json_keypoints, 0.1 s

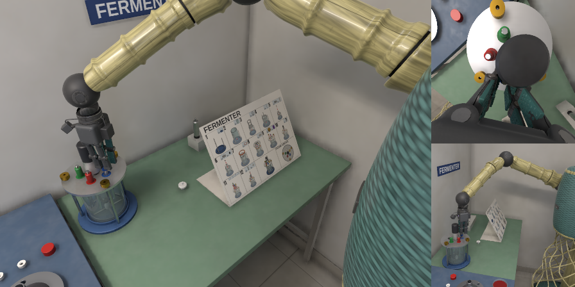R 862 49 239, 1 -1 -100, 36 -93 1, 18. Base. Camera 208 408 784, 46 -66 -59, -83 -56 -2
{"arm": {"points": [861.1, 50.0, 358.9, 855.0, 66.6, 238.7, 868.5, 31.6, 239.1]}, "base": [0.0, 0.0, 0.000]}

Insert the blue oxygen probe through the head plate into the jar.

{"arm": {"points": [861.0, 49.2, 342.7, 857.9, 57.8, 222.6, 865.3, 38.7, 222.8]}, "base": [-0.1, 0.0, 0.000]}
